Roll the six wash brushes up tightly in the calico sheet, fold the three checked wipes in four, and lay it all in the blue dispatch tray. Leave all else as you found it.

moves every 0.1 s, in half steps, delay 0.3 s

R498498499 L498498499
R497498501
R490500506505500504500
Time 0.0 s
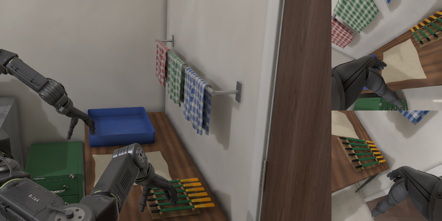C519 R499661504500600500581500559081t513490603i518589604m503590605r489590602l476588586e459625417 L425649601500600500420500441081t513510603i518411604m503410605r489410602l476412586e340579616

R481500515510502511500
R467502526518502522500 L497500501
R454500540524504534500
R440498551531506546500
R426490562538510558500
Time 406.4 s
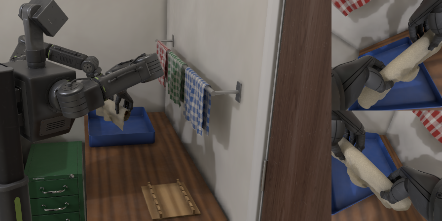C519 R453654681472596492567526570012t513528603i518552605m503552604r490550603l477552592e488584606 L432654707487596474418475449014t513473604i518444605m503447605r489450602l477447592e345587708

B506497518
B506497518
B506497518
B506497517
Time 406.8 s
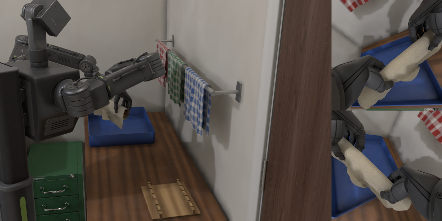C519 R451654685472596490563526573012t513528603i518552605m503552604r490550603l477552592e490584611 L429654709488596473420475445014t513473604i518444605m503447605r489450602l477447592e342587707

B506497517
B506497516
B506497515
B505498514
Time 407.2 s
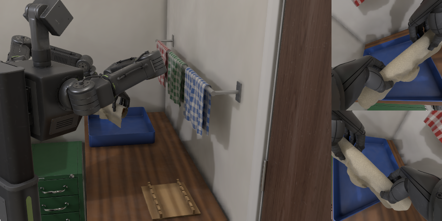C519 R448654689473596489559526576012t513528603i518552605m503552604r490550603l477552592e491584618 L425654713490596473423475441014t513473604i518444605m503447605r489450602l477447592e338587705

B504498513
B504498511
B503498509
B502499507
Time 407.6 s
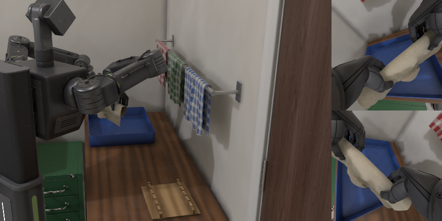C519 R446654693473596488556526579012t513528603i518552605m503552604r490550603l477552592e492584623 L422654715491596472426475438014t513473604i518444605m503447605r489450602l477447592e335587704

B502499505
hold
B501500502
B500500503
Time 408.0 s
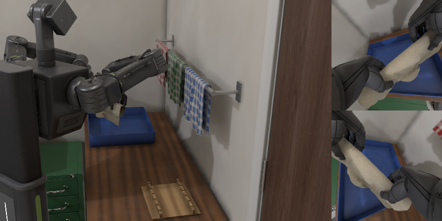C519 R444654695473596487554526580012t513528603i518552605m503552604r490550603l477552592e492584627 L420654717492596472428475436014t513473604i518444605m503447605r489450602l477447592e333587703

B501500504
hold
hold
hold
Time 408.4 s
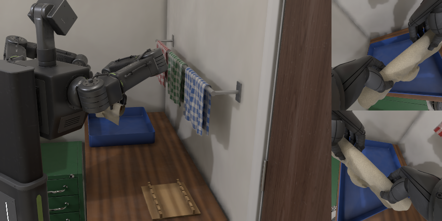C519 R444654696474596487553526581012t513528603i518552605m503552604r490550603l477552592e492584628 L419654717492596472428475435014t513473604i518444605m503447605r489450602l477447592e333587703

hold
hold
hold
hold
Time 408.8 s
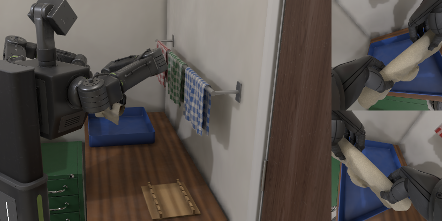C519 R443654696474596487553526581012t513528603i518552605m503552604r490550603l477552592e492584629 L418654717492596472428475435014t513473604i518444605m503447605r489450602l477447592e332587703

hold
hold
hold
hold
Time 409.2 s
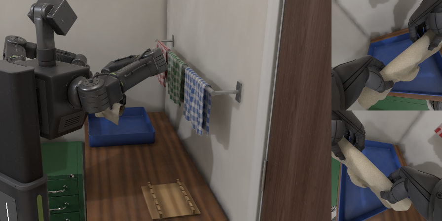C519 R443654696474596487553526581012t513528603i518552605m503552604r490550603l477552592e492584629 L418654717492596472428475435014t513473604i518444605m503447605r489450602l477447592e332587703

hold
R503498499500502500500 L503498499500502500500
R504498500500504500500 L507498503500504500500
R507498503500510500500 L515498510500508500500
R511496505503514499500 L523498518500512500500
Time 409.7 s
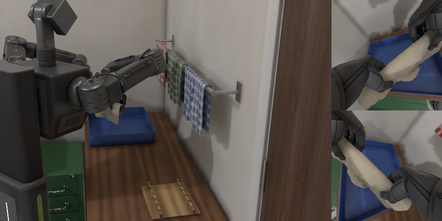C519 R443654696474596487553526581012t513528603i518552605m503552604r490550603l477552592e492584629 L418654717492596472428475435014t513473604i518444605m503447605r489450602l477447592e332587703

R515496510503518499500 L531498524501518498500
R517496510503520499500 L535498528503520499500
R518496513503522499500 L539498530503522499500
R518498513503524499500 L541498531503524499500
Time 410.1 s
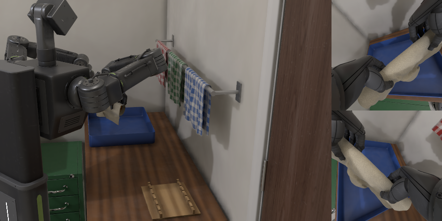C519 R444654697473596489557525578012t513528603i518552605m503552604r490550603l477552592e492584629 L421654720491596472425475439014t513473604i518444605m503447605r489450602l477447592e335587704

R520500514501526498500 L543500532501524498500
R522504515501526498500t501509498 L544504532501526498500
R522506515501526498500 L545508531501526498500
R523508516502526496500m500499500 L547508531504526497500e559516511
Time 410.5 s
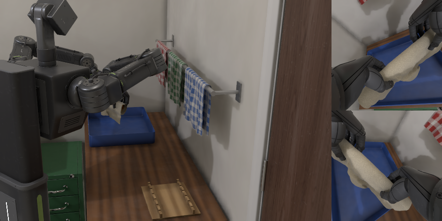C519 R447654700472596493567524571012t513528603i518552605m503552604r490550603l477552592e491584629 L427654725488596474418476449014t513472604i518445605m503447605r489450602l477447592e341587706

R522510515502526496500i499494498r500498499l500498499 L548510530504526497500m501501500e563514508
R520512514502526496500t501510497 L546512529504526497500
R516516512504526497500m500499500e481510515 L545516526502524496500
R514520511502526496500 L542520523502524496500
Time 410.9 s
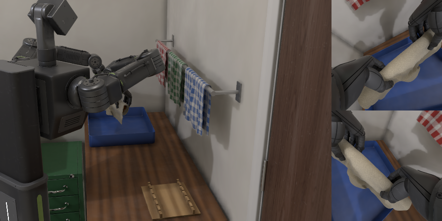C519 R451655703473596497577523560011t513528604i518552605m503552604r490550603l477552592e489585631 L434655731485596477411476461014t513472604i518445605m503447604r489450602l477447592e350590708

R511524510502526496500 L539524521502524496500
R509528509502526496500 L536526517503524495500
R508530506502522496500 L532528516503522495500
R508532506503520495500 L530532512503520495500
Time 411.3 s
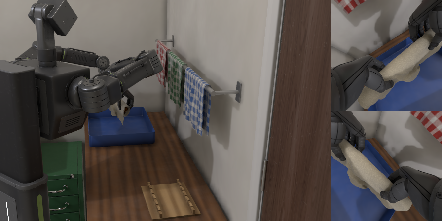C519 R454658706474597502585521548011t512528604i517551605m503551604r490549602l476551592e487587633 L441658736483596480406478474014t513472604i518445605m504447605r489450602l477447592e360593709

R507536503503516495500 L524536509503516495500
R506540501503512495500e489542513 L518540504503512495500
R504542500501508494500e494548508 L513542502503506495500
R504544497e497552505 L507544499503504495500
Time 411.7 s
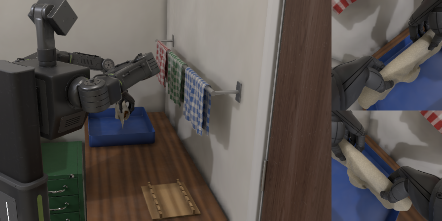C519 R455663708477597506591519537011t512528604i517551605m503551604r490549602l476551592e484590635 L447663739483597482403481487014t513472604i518445605m504447605r489450602l477447592e368599709

R504544497501502494500e498550504 L505542498503502495500
R502540496503502495500 L504538497
R502528496e496538503 L504526497502500496500
R502520496e500534500 L502518496502500496500
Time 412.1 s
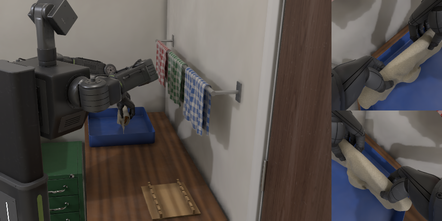C519 R456670708480598508593516533011t512528604i517551605m504551604r490549602l476551592e483596637 L449671740485598484402484491014t513472604i518445605m504447605r489450602l477447592e371605708

L501508498
hold
hold
L499498497
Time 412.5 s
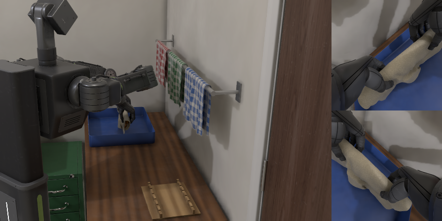C519 R457676708482598509593514533011t513528604i517551605m504551604r490549602l476551592e483604637 L450676740488598485401486491014t513472604i518445605m504447605r489450602l477447592e372609708

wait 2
R499500497
R497500496e501516498 L497500496
R493502497e498522499 L494502495
R489504495e499526497 L489504495
R487506494e496524500 L486506493
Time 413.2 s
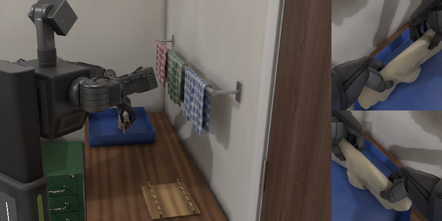C519 R457676708482598509593514533011t513528604i517551605m504551604r490549602l476551592e483604637 L450676740488598485401486491014t513472604i518445605m504447605r489450602l477447592e372609708

R486508493e496524500 L484508492
R484508492 L484506492
R481508493 L481506493499500502500
R479506492499502502500 L481504493
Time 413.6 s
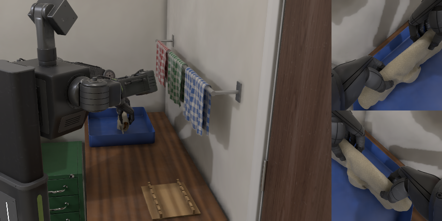C519 R455677708482598509593514533011t513528604i517551605m503551604r490549602l476551592e483607637 L448677740488598485401486491014t513472604i518445605m504447605r489450602l477447592e371609708

R478506491 L478506491
R478504491498502504500 L478504491501498503500
R478504491 L476504491500498504500
R477504493498500504500 L475504492
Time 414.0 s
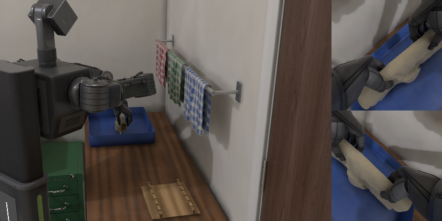C519 R452678707482598509593514533011t513528604i517551605m503551604r490549602l476551592e482610637 L445678739487598485401486491014t513472604i518445605m504447605r489450602l477447592e368609709

R475506492 L475504492498500504500l500502499
R475504492500500504500e488502506 L475504492498500504500
R476504491500500504500e488498507 L476504491498500504500
R478504491 L478504491500500504500
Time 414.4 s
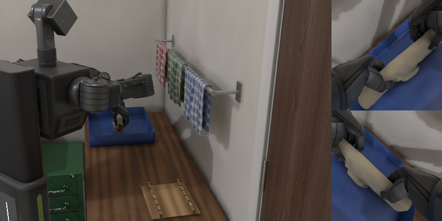C519 R448679706481598508593516532011t513528604i517551605m504551604r490549602l476551592e480611638 L441679738486598485402484491014t513472604i518445605m504447605r489450602l477447592e364609709

R479504492498500504500 L479502492
R486502493 L485500495
R489500495 L489500495499500502500
hold
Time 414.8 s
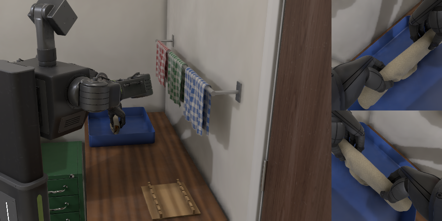C519 R444680705479597508593518532011t513528604i517551605m503551604r490549602l476551592e478611639 L437680737484597484402482491013t513472604i518445605m504447605r489450602l477447592e361609709

hold
hold
hold
R499498497 L497498496
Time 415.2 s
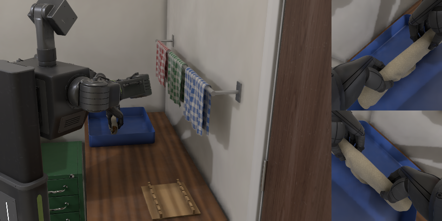C519 R442681705478597507593519532011t513528604i517551605m503551604r490549602l476551592e477611639 L435681737483597484402481491013t513472604i518445605m504447605r489450602l477447592e360608709

R495500496501500503500 L495498496501500503500
R491502496499500506500 L489500495500500504500
R486504493498500508500 L486502493498500508500
R481506493499500511500 L481504493499500511500
R478508491498500513500e500522496 L477506493498500513500e504492500
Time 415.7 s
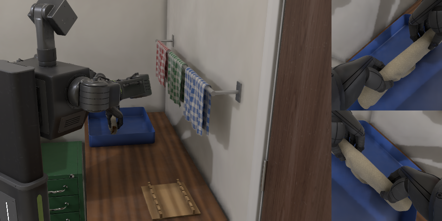C519 R441681705477597507593519532011t513528604i517551605m504551604r490549602l476551592e477611639 L435681737482597484402480491013t513472604i518445605m504447605r489450602l477447592e359608709

R475508492498500514500e497528496 L475506492498500513500
R475508492498500514500e498530495 L475506492498500513500
R478508491498500514500e501526494 L475508492498500514500
R479508492498500514500 L477508493498500514500
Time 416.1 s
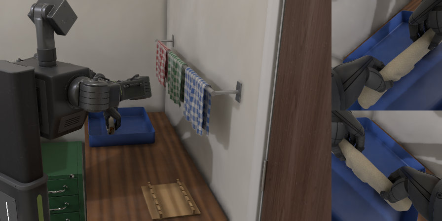C519 R438682704471596506591525532011t513528604i517551605m503551604r490549602l476551592e477613639 L431682736476596483404474492013t513472604i518445605m504447605r489450602l477447592e359608709

R481508493497500516500 L479506492497500516500
R483506494498500519500 L481506493498500519500
R484506492497500521500 L484506492497500521500
R486508493496500522500 L486506493497500521500
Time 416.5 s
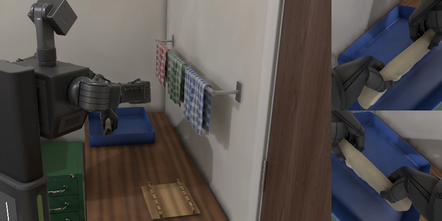C519 R434684703464593505589533532011t513528604i517551605m503551604r490549602l476551592e478617638 L427684735469593481406467492013t513472604i518445605m504447605r489450602l477447592e359607709

R487506494496500522500 L487506494496500522500
R487506496496500522500 L487506494496500522500
R487508494494500522500 L487506494496500522500
R487508494494500522500 L487506494497500521500
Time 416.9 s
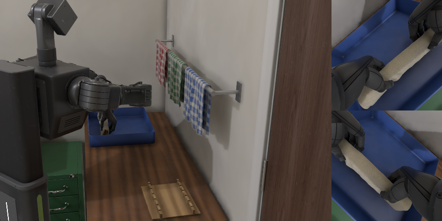C519 R431685703453588503584544531011t513528604i517551605m503551604r490549602l476551592e479620636 L424685735459589479410457493013t513472604i518445605m504447605r489450602l477447592e362606709

R487506494495500520500e503510495 L487506494497500521500
R487506494498500519500e504504497 L489506495498500519500
R491504496498500513500 L491504496
R495502496498500508500 L494502495498500508500
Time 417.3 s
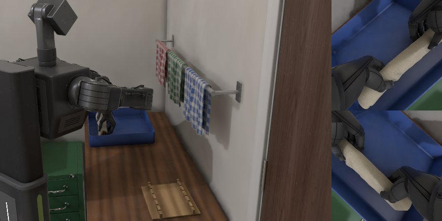C519 R428686702443582500578555530011t513528604i517551605m503551604r490549602l476551592e480623635 L421686734448582477416446494013t513472604i518445605m504447605r489450602l477447592e366607709

R497500496
hold
hold
hold
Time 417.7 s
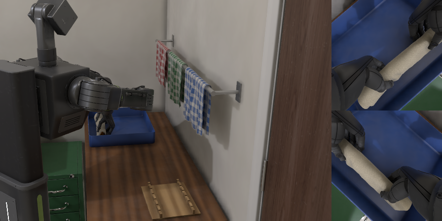C519 R427687702437578499574560529011t513528604i517551605m504551604r490549602l476551592e480623634 L420687734442578476420440495013t513472604i518445605m504447605r489450602l477447592e370607708

R499498497499500502500 L499498497
R499500497 L499498497501500503500
R497502496500500504500 L497500496500498504500
R495502496499502506500 L495502496499498506500
R494504495499502506500 L493504497499498506500
R493504497498500508500 L493506497499500506500
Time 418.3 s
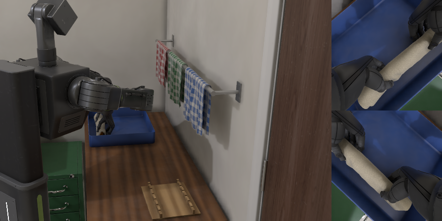C519 R426687702436577498574561529011t513528604i517551605m504551604r490549602l476551592e480624634 L419687734442577475421439496013t513472604i518445605m504447605r489450602l477447592e370608708

R493506497498500508500 L493506497499500506500
R494506495 L493504497499500506500
R495504496499500506500 L495502496499500506500
L497500496
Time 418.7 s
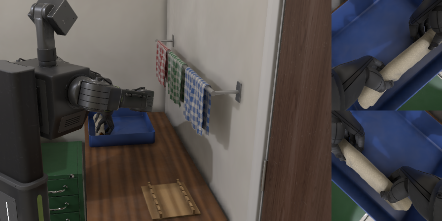C519 R425688701434575499572564528011t513528604i517551605m503551604r490549602l476551592e480625634 L418688734439575474423436495013t513472604i518445605m504447605r489450602l477447592e371608708

hold
L499498497
hold
hold
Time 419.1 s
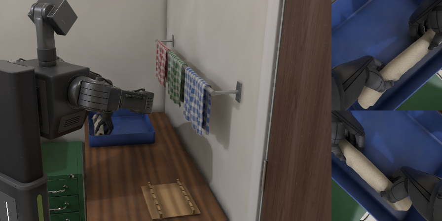C519 R424689701431573498569567528011t513528604i517551605m504551604r490549602l476551592e480626633 L418689733437573474425434496013t513472604i518445605m504447605r489450602l477447592e372609708

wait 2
R500498496499500497500
L501498498501500498500l500502500
R502498496500500496500t501507498i500497499m500501500r500501500l501500500 L502498496502500496500t500493498i499505499r500499500l500501500
R504498497501500494500t500499500i500501500m500503501r500504500l500504500 L504496497501500494500t499501500i499502500m499498500r500495500l500497500
R505498498503500490500t500495501i501504501m500505502r500507500l500507500 L504496497503500490500t499505500i500499500m499497500r500494500l500495500
R505496498502500486500t500494501i501504501m500504501 L505496498504500487500t499506500m500496500r500494500l500495500
